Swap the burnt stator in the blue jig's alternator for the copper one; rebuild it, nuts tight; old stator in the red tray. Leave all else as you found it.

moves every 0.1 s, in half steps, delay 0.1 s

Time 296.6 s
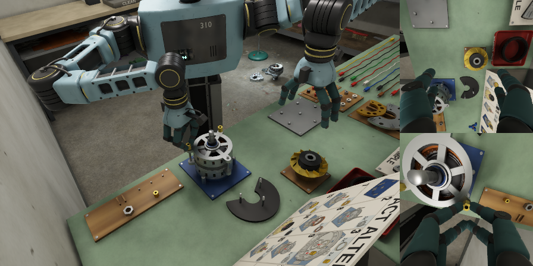C541 R478623381500600500424500436006t519489630i519511630m481505628r481496628e403576388 L558598377500600500559500419108t519562632i519438631m481438631r481563631e605546437

R522498506499660498500
R521498501499654498500i500459467
R516498501499612498500
R507498500500566500500
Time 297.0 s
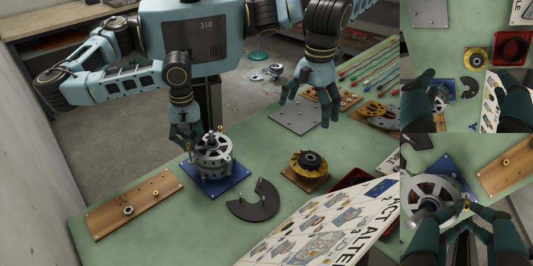C541 R482623382500600500401500515006t519489630i519511630m481505628r481496628e406577387 L558598377500600500559500419108t519562632i519438631m481438631r481563631e605546437

hold
Rt500527484i500461470m500467474r500533473
Rt500527483i500460469m500467473r500533472
Rt500528481i500459466m500465470r500535469
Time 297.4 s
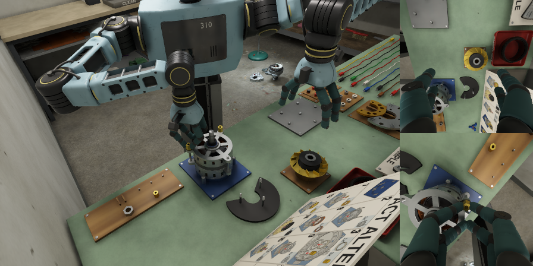C541 R483623382500600500406500534006t519489630i519511630m481505628r481496628e407577386 L558598377500600500559500419108t519562632i519438631m481438631r481563631e605546437

Rt500522487i500466477m500472479r500528478
R497498502499496498500t500508496i500487494m500489494r500511494
R497496502499492498500t500499500i500501500m500501500r500499500
R494498502500488500500t500497500i500503500m500503500r500497500e496494501
R494498502500480500500t500496500i500505500m500505500r500495500
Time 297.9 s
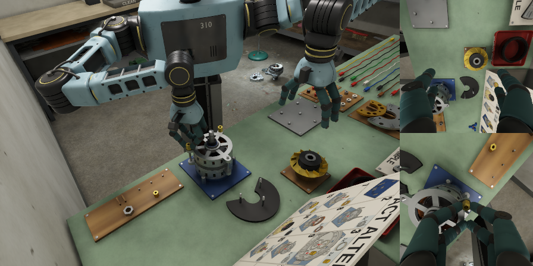C541 R482623382500600500405500531011t519486630i519514631m481508629r481494629e406577387 L558598377500600500559500419108t519562632i519438631m481438631r481563631e605546437

R490498503500442500500t500492500i500508500m500510501r500489501
R482498503500400500500t500492501i500506501m500510502r500488502
R477500500500364500500t500496501m500509502r500490502
R475500497500348500500
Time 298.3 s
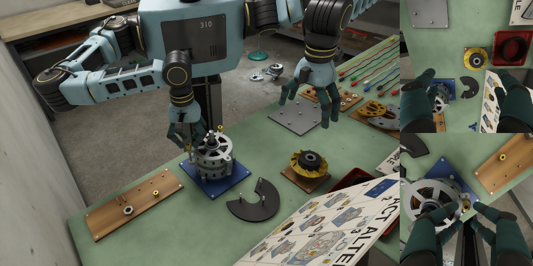C541 R480623382500600500401500488026t519478631i519520631m481518630r481482630e404576387 L558598377500600500559500419108t519562632i519438631m481438631r481563631e605545437

R476500491500342500500i500501500r500497501
R477498487500340500500
R482498483500340500500r500499500
R487498480500340500500r500499500
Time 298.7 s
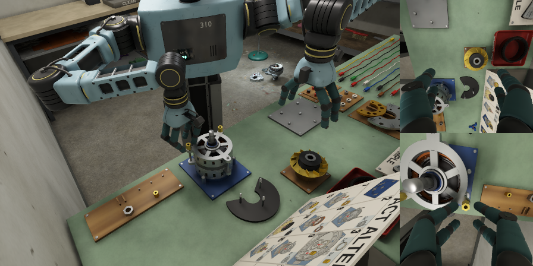C541 R477623380500600501445500416026t519479631i519521631m481520631r481480631e402576388 L558598377500600500559500419108t519562632i519438631m481438631r481563631e605545437

R493500478500340500500m500501500
R497500477500340500500i500499500r500501500
R503500478500340500500t500508498i500488497m500489497r500512497
R509500478500340500500t500505500i500495500m500496500r500504500e512488493
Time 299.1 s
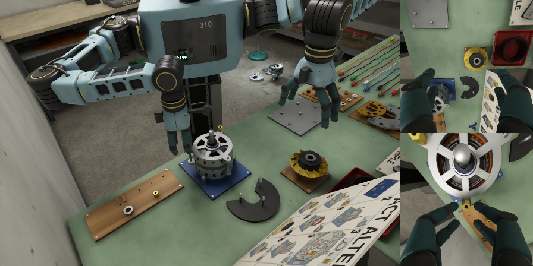C541 R476623376499600501529501404022t519481631i519518631m481519630r481482631e402575388 L558598377500600500559500419108t519562632i519438631m481438631r481563631e605545437

R514498482499338498500t500504501i500496501m500497501r500504501
R516498485499348498500t500503501i500497501m500498501r500502501
R513498490499392498500t500504500i500496500r500504500
R505500496500444500500t500505500i500499500m500496500r500505500
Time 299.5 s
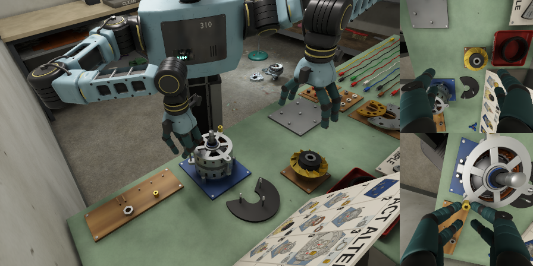C541 R479623373500600500590500455012t519486631i519514631m481514631r481487631e404574387 L558598377500600500559500419108t519562632i519438631m481438631r481563631e605546437

R501500502500484500500t500501500m500496501
R496500505500510500500t500508496i500486494m500489495r500511495
R490500507500554500500t500522488i500466479m500470481r500529481
R486498511500600500500t500530480i500455464m500461467r500539467
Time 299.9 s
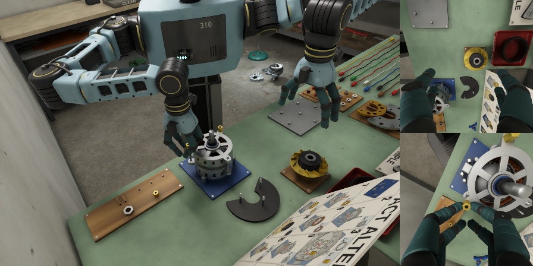C541 R479623373500600500590500455007t519489630i519512631m481506628r481495628e404574387 L558598377500600500559500419108t519562632i519438631m481438631r481563631e605546437

R483498518500636500500t500528482i500458467m500467473r500533472
R484498522500652500500t500528482i500458467m500467473r500533472
R489498526500658500500i500457465m500466471r500534471
R495498526500660500500t500529481
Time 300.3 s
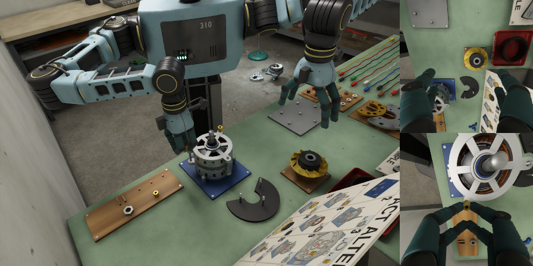C541 R477623376500600500533500406006t519489630i519512631m481505628r481496628e401575388 L558598377500600500559500419108t519562632i519438631m481438631r481563631e605546437

R499498526500660500500
R505498526500660500500
R510498523500660500500
R513498520500662500500
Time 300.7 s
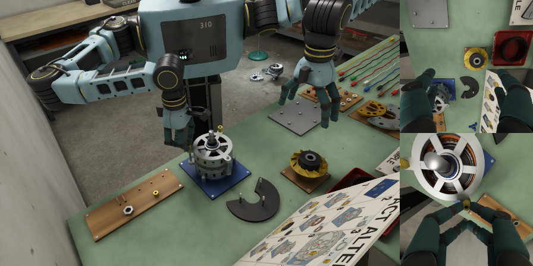C541 R477623380500600500449500414006t518489630i519511631m481505628r481496628e402576388 L558598377500600500559500419108t519562632i519438631m481438631r481563631e605546437

R518498517500662500500e515502493
R521498511500662500500e521502491
R522498506499662498500e521500491
R521498501499652498500t500523487i500465476m500472480r500528480
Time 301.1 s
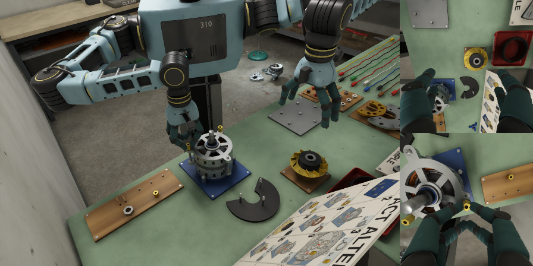C541 R480623383500600500401500485006t518489630i519511631m481505628r481496628e405576387 L558598377500600500559500419108t519562632i519438631m481438631r481563631e605545437

R514498499499608498500t500508496i500487494m500490494r500510494
R506498501500558500500t500499500i500501500m500501500r500499500
R498498501500518500500t500497500i500503500m500503500r500497500
R496498501500490500500t500496500i500505500m500504500r500496500
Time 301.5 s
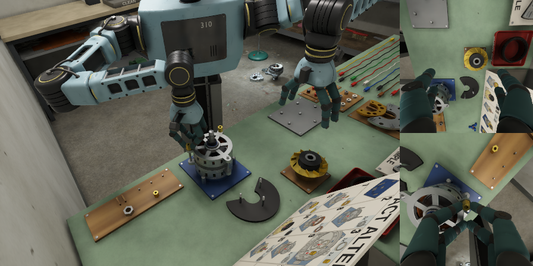C541 R482623382500600500405500530011t518486630i519514631m481508628r481494628e406577387 L558598377500600500559500419108t519562632i519438631m481438631r481563631e605545437

R488498501500444500500t500492500i500508500m500509501r500489501
R482500503500398500500t500492500m500510502r500488502
R476500501500364500500t500496500i500504500m500509502r500490502
R475500497500348500500t500499501m500506502r500494502
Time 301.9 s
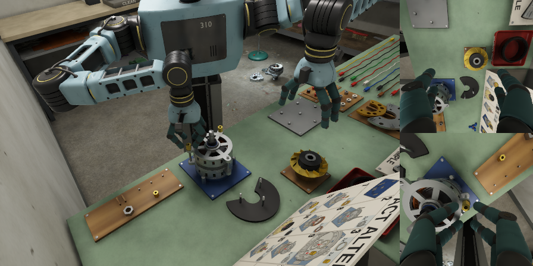C541 R480623382500600500401500487026t518478630i519521631m481517630r481483630e404576387 L558598377500600500559500419108t519562632i519438631m481438631r481563631e605545437

R476498491500344500500
R479498486500340500500r500498501
R482498483500340500500
R487500480500340500500m500501500r500499500
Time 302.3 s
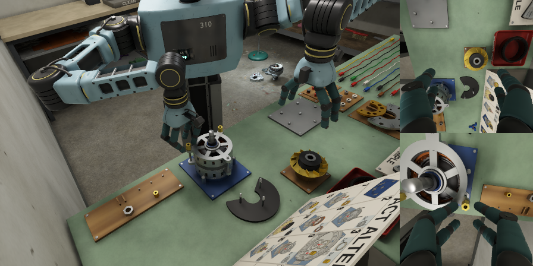C541 R477623380500600500445500416026t518479631i519521631m481520631r481480631e401576388 L558598377500600500559500419108t519562632i519438631m481438631r481563631e605545437

R493500478500340500500
R497500477500340500500t500501500m500499500r500501500
R503500478500338500500t500508498i500490497m500489497r500511497
R509498478500340500500t500505500i500496500m500495500r500505500
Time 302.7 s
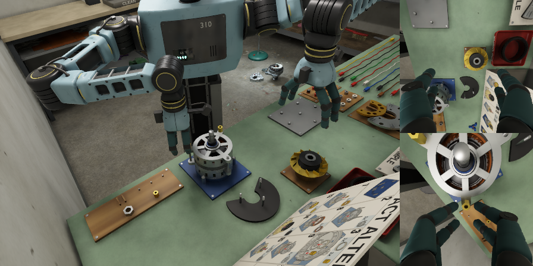C541 R476623376500600500529500404022t518481631i519519630m481518631r481482631e401575388 L558598377500600500559500419108t519562632i519438631m481438631r481563631e605545437

R514498482500340500500t500504500i500497500m500496500r500504500
R516498485500348500500t500503500i500498501m500498501r500502501e518488491
R514500492500392500500t500504500i500497501m500497501r500503501
R508500497500442500500t500504500m500496500r500504500
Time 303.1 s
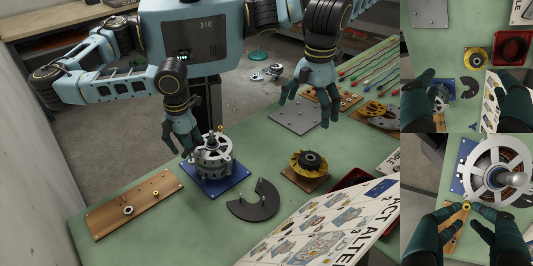C541 R479623373499600500589501455013t518486631i519515631m481513631r481487631e404574387 L558598377500600500559500419108t519562632i519438631m481438631r481563631e605546437

R501500502500482500500i500499500m500498500r500502500
R497498502499510498500t500515493i500477488m500478488r500523488
R490498507499556498500t500527482i500459470m500462470r500539470
R486498511500602500500t500531478i500455461m500461464r500539464
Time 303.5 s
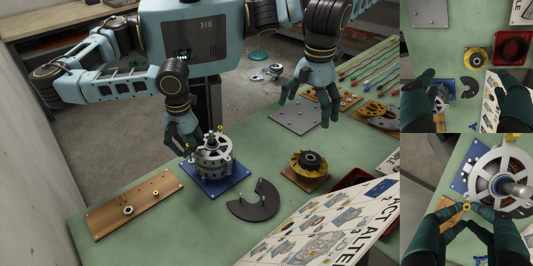C541 R479623374500600500590500456007t518490630i519512630m481505628r481495628e404574387 L558598377500600500559500419108t519562632i519438631m481438631r481563631e605546437

R483498518500636500500t500528481i500457465m500464469r500536468
R484498522500652500500t501531479i500455461m500462465r500538464
R488498524500658500500t501531478i500455459m500461464r500539463
R494498525500660500500i500454459
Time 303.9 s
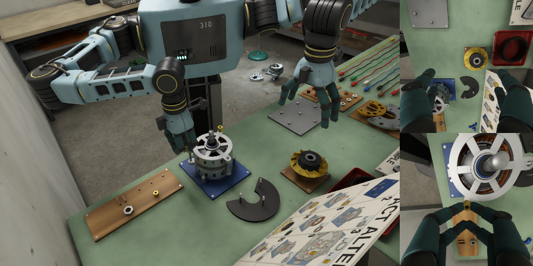C541 R476623376500600500533500406006t519490629i519512630m481505627r481496628e401575388 L558598377500600500559500419108t519562632i519438631m481438631r481563631e605546437

R499498526500660500500
R504498525500660500500
R510498523502662499500
R515498519502662499500
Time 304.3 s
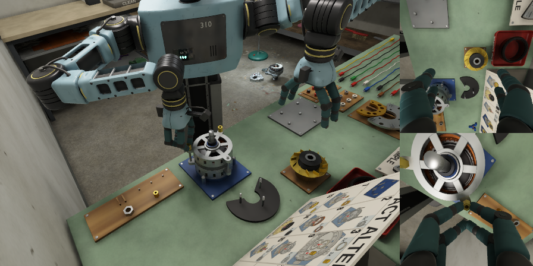C541 R477623380500600500449500414006t519490629i519512630m481504628r481496628e401576388 L558598377500600500559500419108t519562632i519438631m481438631r481563631e605546437

R518498517500662500500t499531478i500455460m500462464r500538463
R521498511500662500500e521502491
R522498506500662500500e521500491
R521498501499654498500
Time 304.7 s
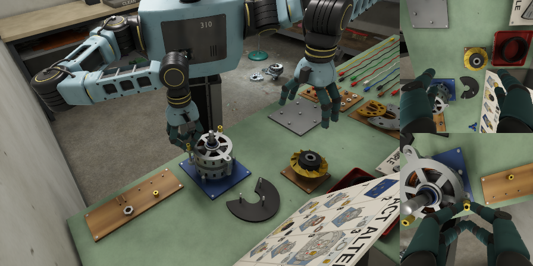C541 R480623382500600501401500485006t518490629i519512630m481504628r481496628e404577387 L558598377500600500559500419108t519562632i519438631m481438631r481563631e605545437

R514498502499612498500
R506498501500564500500
hold
hold
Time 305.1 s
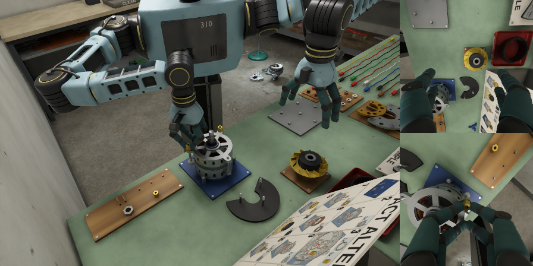C541 R483623382500600500405500533006t518490629i519512630m481504628r481496628e406577387 L558598377500600500559500419108t519562632i519438631m481438631r481563631e605545437

hold
hold
R497498502
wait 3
R495498504500498500500t501529481i500458465m500464469r500536468
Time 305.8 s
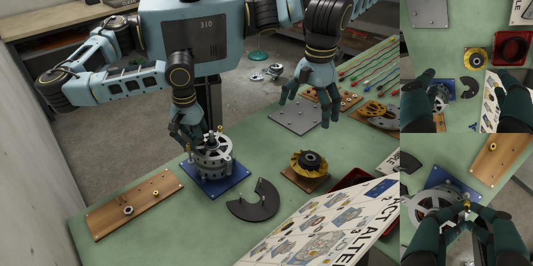C541 R483623382500600501406500534006t518490629i519512630m481504628r481496628e407577386 L558598377500600500559500419108t519562632i519438631m481438631r481563631e605545437

R495498504500496500500t500514493i500477488m500481488r500519488
R494498502499494498500t500499500i500501500m500501500r500499500
R494496502t499498500i500503500m500504500r500496500
R495486504498496501500t500497500i500505500m500506500r500494500
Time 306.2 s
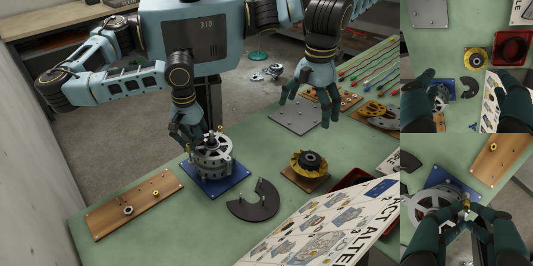C541 R482623382501600500405501532011t518487630i519513630m481507628r481493628e406577387 L558598377500600500559500419108t519562632i519438631m481438631r481563631e605545437

R494472502498496501500m500504500r500496500
R488450494500488500500i500501500
R472434483500474500500t500500499
R440444458500444500500t500499500i500501500m500504501r500496501
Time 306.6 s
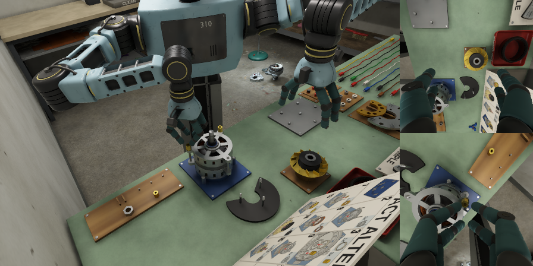C541 R481617381500600500403500526015t518485630i519516630m481511628r481489628e405574387 L558598377500600500559500419108t519562632i519438631m481438631r481563631e605545437

R406468433500414500500t500498501m500506502r500494502
R383502416500392500500t500498501i500502501m500506502r500494502
R375534409500388500500t500498501m500504502
R393564423498404501500m500503501r500497501
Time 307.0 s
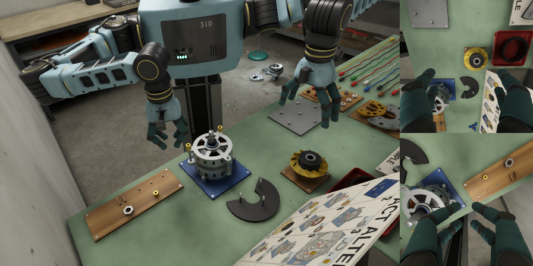C541 R465615369501600501403501476019t518483630i519518631m481516630r481484630e393573393 L558598377500600500559500419108t519562632i519438631m481438631r481563631e605545437

R419586441498426501500m500502501
R447584460498450501500
R466570476498466501500
R480546487498480501500
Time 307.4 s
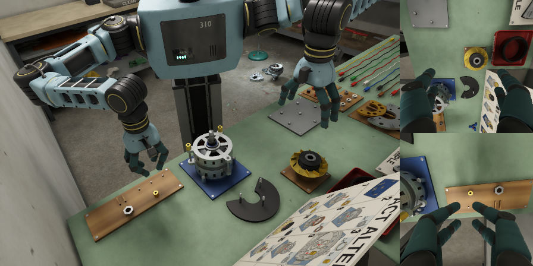C541 R455627361500600501417501445020t518482631i519518631m481518631r481482631e387577397 L558598377500600500559500419108t519562632i519438631m481438631r481563631e605545437

R489524496
hold
R498504501
hold
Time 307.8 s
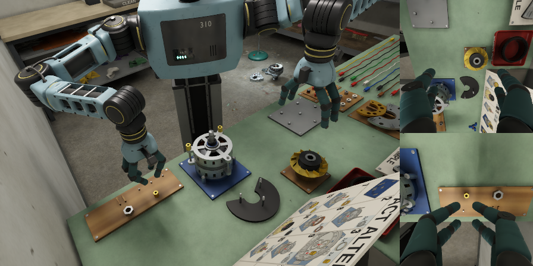C541 R453630360500600500419500441020t518482631i519518631m481518631r481482631e387578398 L558598377500600500559500419108t519562632i519438631m481438631r481563631e605545437

hold
hold
R500526503500502500500
R498554504500506500500
R498572504
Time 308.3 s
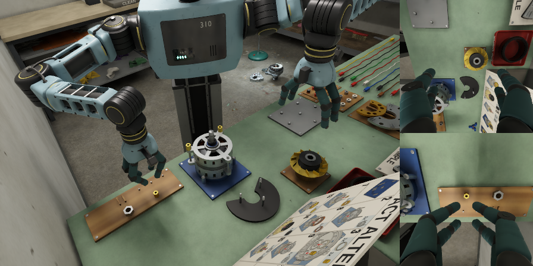C541 R453632360500600500419500441020t518482631i519518631m481518631r481482631e387580398 L558598377500600500559500419108t519562632i519438631m481438631r481563631e605545437

R497574502
R498564501
R500552503t500504500i500495500m500495500r500504500
R500532503
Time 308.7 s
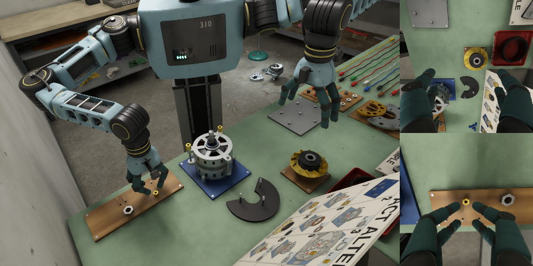C541 R453644360500600501418500443020t518482631i519518631m481518631r481482631e387584399 L558598377500600500559500419108t519562632i519438631m481438631r481563631e605545437

Rt500504500i500495500m500495500r500504500
Rt500504500i500495500m500495500r500504500
Rt500504500m500496500r500504500
R500500503500502500500t500507497i500489495m500490495r500510496
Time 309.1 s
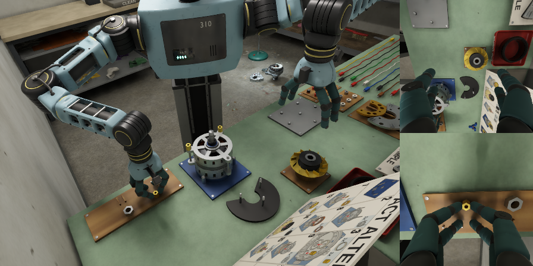C541 R453647360500600500418500443010t518487631i519513632m481512631r481487631e387584399 L558598377500600500559500419108t519562632i519438631m481438631r481563631e605545437

Rt500521489i500468480m500470481r500530482
Rt500530479i500455462m500460465r500540466
R500494503t500528481i500458465m500466471r500534471
R500470503t500528482i500457465m500466471r500534471
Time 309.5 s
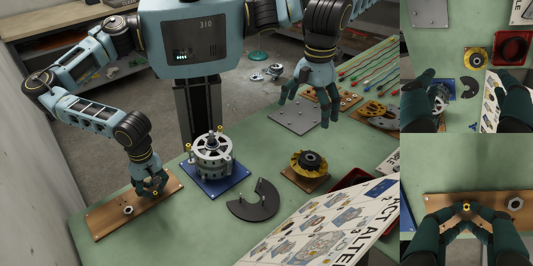C541 R453647360500600501417500444006t518490629i519512631m481504627r481495628e387584399 L558598377500600500559500419108t519562632i519438631m481438631r481563631e605545437

R502438503500502500500t500529481i500455460m500464468r500537468
R512404506500512500500t500531479i500453456m500462464r500538464
R523378510500526500500
R532360516500540500500e517448477
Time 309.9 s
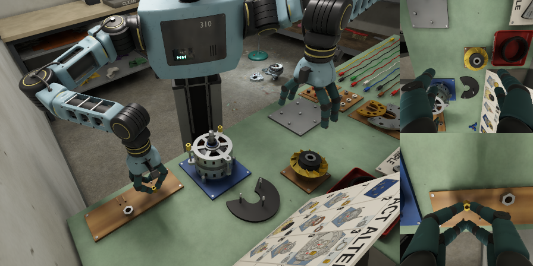C541 R454637360500600500416500447005t518490629i519512631m481504627r481495628e388580398 L558598377500600500559500419108t519562632i519438631m481438631r481563631e605545437

R545352519500552500500
R565358523500564500500
R592374525500574500500e575440447
R623408526500584500500e603440444
